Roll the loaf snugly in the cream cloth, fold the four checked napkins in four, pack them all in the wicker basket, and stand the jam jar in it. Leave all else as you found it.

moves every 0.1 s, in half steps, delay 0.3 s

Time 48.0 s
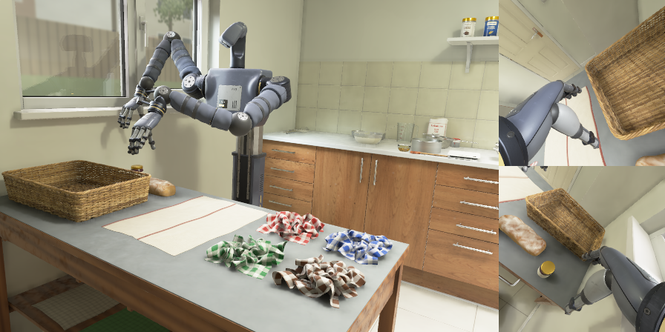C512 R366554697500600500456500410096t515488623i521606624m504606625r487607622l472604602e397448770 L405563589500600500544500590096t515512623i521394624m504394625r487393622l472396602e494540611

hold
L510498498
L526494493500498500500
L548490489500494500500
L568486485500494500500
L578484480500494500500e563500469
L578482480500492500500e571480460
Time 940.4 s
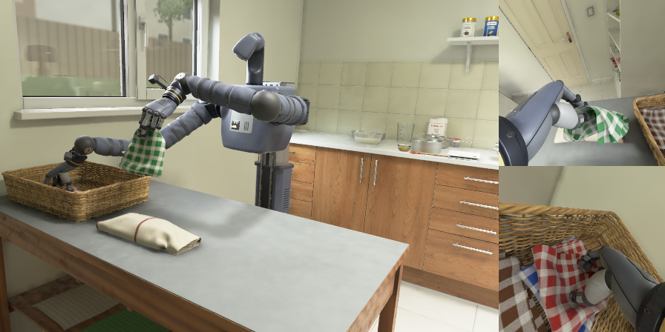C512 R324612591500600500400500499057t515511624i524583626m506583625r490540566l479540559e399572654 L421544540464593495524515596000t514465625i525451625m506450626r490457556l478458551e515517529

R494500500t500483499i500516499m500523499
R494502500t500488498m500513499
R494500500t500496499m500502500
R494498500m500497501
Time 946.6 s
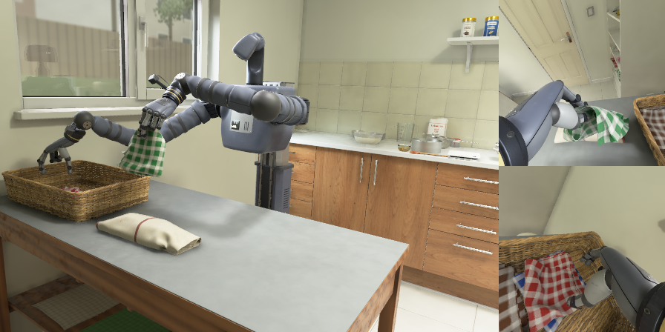C512 R322589594499600500400499491079t515500624i524594625m506594625r489540566l479540559e394566657 L421544540464593495524515596000t514465625i525451625m506450626r490457556l478458551e515517529

R500508500500498498500t500508500i500492500m500491500
R500516502t500512500i500488500m500488500
R500520502t500512500i500489500m500488500
R498518502498498500500t500511500i500488500m500488500
R498520502498496500500t500510500i500488500m500488500
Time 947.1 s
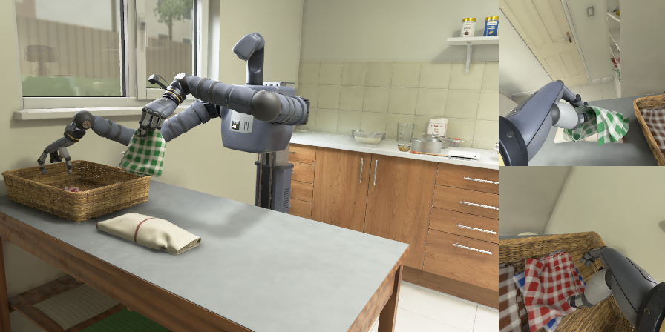C512 R322590594500600501401500490071t515503624i524589626m506589625r490540566l479540559e394566657 L421544540464593495524515596000t514465625i525451625m506450626r490457556l478458551e515517529

R498522502t500510500i500493500m500495500
R500524502500498500500t500504500i500495500m500495500
R500524500500496500500t500503500
R500526500m500499500
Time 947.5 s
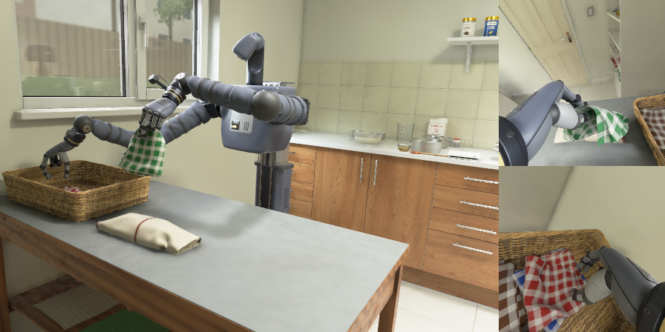C512 R322594594500600500401500488041t515517625i524574626m506574625r490540566l479540559e395568658 L421544540464593495524515596000t514465625i525451625m506450626r490457556l478458551e515517529

R498524502500496500500t501512498i499493499m500495499r500500498l500500499
R498524502t500503500i500498500m500498500r499500500l500499500
R498524502500498500500t500499500i500501500m500500501
R500524500500498500500m500502500r500500501
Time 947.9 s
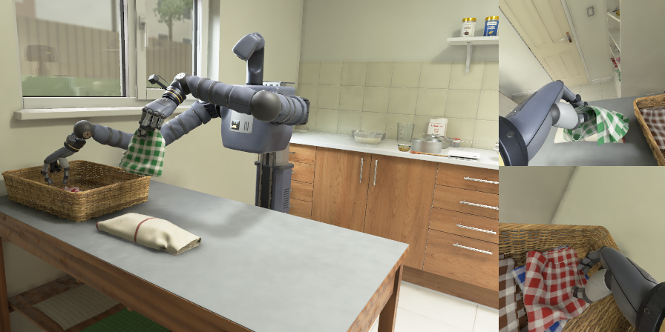C512 R322599594500600500401500486034t515521625i524571626m506571625r490540566l479540559e396570659 L421544540464593495524515596000t514465625i525451625m506450626r490457556l478458551e515517529

R500524502500496500500m500501500
R500526502
R498524502500498500500
R498516500
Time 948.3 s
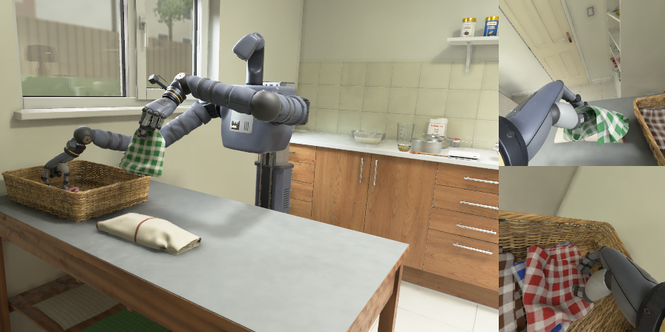C512 R321605595501600500401501484031t515524624i523570625m506570625r490540566l478539559e397571659 L421544540464593495524515596000t514465625i525451625m506450626r490457556l478458551e515517529

R500510500
R500508500
R500508500
R500508500
